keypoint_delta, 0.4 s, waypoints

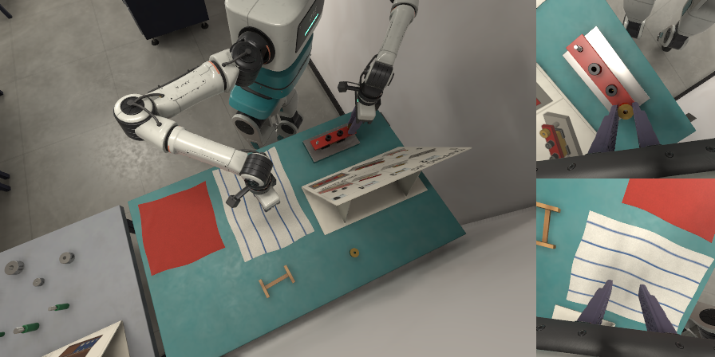R -38 791 222, 0 100 0, -56 0 83, 51. L 291 825 512, 0 100 0, 9 0 100, 27. Base. Camera 1758, -2 94 35, 100 2 0

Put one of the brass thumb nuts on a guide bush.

R500500500 L499505499499499475504500529
